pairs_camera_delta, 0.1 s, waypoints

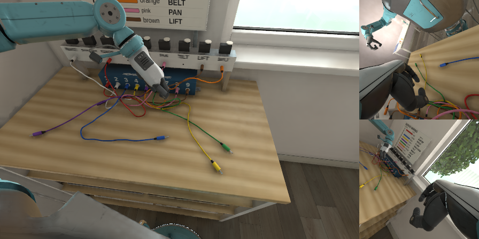R 401 34 215, -15 40 90, -26 -90 35, 10, tips 17 29 106, 18 65 107, 6 44 74. L -65 -82 481, 17 44 88, -72 -56 42, 10, tips 18 -29 107, 18 -65 108, 6 -43 74. Base. Camera 446, 0 -61 -79

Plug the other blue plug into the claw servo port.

R: position x=-1 y=+0 z=+1 rotation rx=+0.1 ry=+0.2 rz=-0.7 grip=+1 thumb thumb_x=+0 thumb_y=+0 thumb_z=+0 index index_x=+0 index_y=+0 index_z=+0 middle middle_x=+0 middle_y=+0 middle_z=+0 | L: position x=+0 y=+31 z=+0 rotation rx=-0.7 ry=+6.4 rz=+7.7 grip=-1 thumb thumb_x=+0 thumb_y=+0 thumb_z=+0 index index_x=+0 index_y=+0 index_z=+0 middle middle_x=+0 middle_y=+0 middle_z=+0 | base forward=+0 left=+0 turn_left=+0.0
